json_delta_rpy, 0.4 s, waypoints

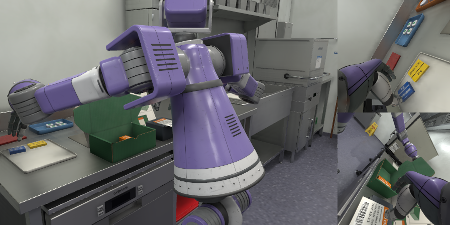R 343 -229 1053, 29 8 -95, 18 97 14, 58, tips 15 11 124, 21 83 125, 4 83 125, -13 84 122. L 662 290 971, 6 33 -94, -98 19 0, 49, tips 15 -14 125, 21 -78 126, 4 -79 125, -13 -79 122. Base. Camera -469 641 1344, 65 -72 -26, -74 -67 1

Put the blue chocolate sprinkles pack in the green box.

{"right": {"position": {"x": 0.1, "y": -0.2, "z": 0.2}, "rotation": {"roll": 0.1, "pitch": 0.0, "yaw": 0.0}, "thumb": {"thumb_x": 0.1, "thumb_y": 0.0, "thumb_z": 0.0}, "index": {"index_x": -0.2, "index_y": 0.3, "index_z": 0.0}, "middle": {"middle_x": 0.0, "middle_y": 0.2, "middle_z": 0.0}, "ring": {"ring_x": 0.0, "ring_y": 0.2, "ring_z": 0.0}}, "left": {"position": {"x": 0.7, "y": 4.3, "z": -25.2}, "rotation": {"roll": 3.9, "pitch": -0.9, "yaw": 0.8}, "grip": 0.44, "thumb": {"thumb_x": 0.0, "thumb_y": -2.3, "thumb_z": 0.0}, "index": {"index_x": 0.0, "index_y": 1.2, "index_z": 0.0}, "middle": {"middle_x": 0.0, "middle_y": 1.1, "middle_z": 0.0}, "ring": {"ring_x": 0.0, "ring_y": 2.1, "ring_z": 0.0}}}
